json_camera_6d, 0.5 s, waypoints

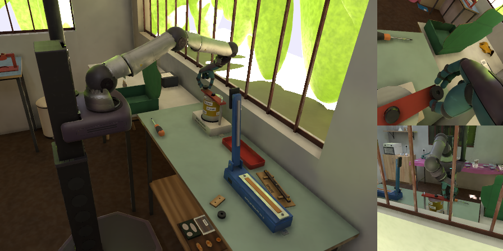R 91 -215 1586, -3 87 50, -92 -22 33, 31, tips 15 23 125, 23 70 125, 6 70 125, -10 40 66, -21 39 59. Base. Camera 803, 3 -87 -50
{"arm": {"position": [0.091, -0.215, 1.586], "rotation": [-0.401, 0.447, -0.800, -0.916, -0.224, 0.333], "gripper": 0.031, "thumb": [0.015, 0.023, 0.125], "index": [0.023, 0.070, 0.125], "middle": [0.006, 0.070, 0.125], "ring": [-0.010, 0.040, 0.066], "little": [-0.021, 0.039, 0.059]}, "base": [0.000, 0.000, 0.000]}

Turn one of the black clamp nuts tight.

{"arm": {"position": [0.090, -0.215, 1.586], "rotation": [-0.469, 0.425, -0.774, -0.883, -0.257, 0.393], "gripper": 0.010, "thumb": [0.015, 0.030, 0.124], "index": [0.023, 0.066, 0.125], "middle": [0.006, 0.064, 0.125], "ring": [-0.010, 0.040, 0.066], "little": [-0.022, 0.039, 0.059]}, "base": [0.000, 0.000, 0.000]}
